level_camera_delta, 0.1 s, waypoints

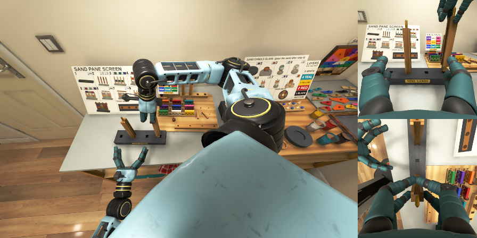R -130 435 309, -14 99 0, 1 0 100, 0, tips 19 -8 127, 19 4 125, -19 18 131, -19 -18 130. L -224 550 197, 1 -9 100, 100 0 -1, 112, tips 19 66 131, 19 -66 131, -19 -66 131, -19 66 131. Base. Head -49 55. Camera 659, 0 82 57, 100 0 0

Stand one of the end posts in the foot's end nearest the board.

R505505501500499500500t500504498i500493496m500476489r500524489 L500500500500500500500r500500500 B500499501 E502497
